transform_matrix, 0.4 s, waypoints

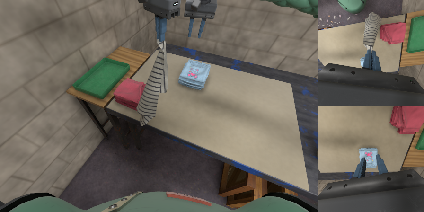R 756 -156 1237, 5 0 -100, 20 98 1, 30. L 623 -7 1289, 0 0 -100, 73 68 0, 2. Base. Head 0 52. Camera 142 -1 1521, 61 0 -79, 0 -100 0
right matrix: -0.978 0.203 0.046 0.756 0.203 0.979 0.003 -0.156 -0.044 0.012 -0.999 1.237; gripper: 0.030
left matrix: -0.678 0.735 -0.002 0.623 0.735 0.678 0.002 -0.007 0.003 -0.001 -1.000 1.289; gripper: 0.002
base: 0.000 0.000 0.000
head: -0.001 0.899

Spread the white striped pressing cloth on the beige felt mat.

right matrix: -0.985 0.075 0.153 0.742 0.079 0.997 0.017 -0.182 -0.151 0.028 -0.988 1.235
left matrix: -0.578 0.816 0.004 0.630 0.816 0.578 0.004 -0.014 0.001 0.006 -1.000 1.293; gripper: 0.000
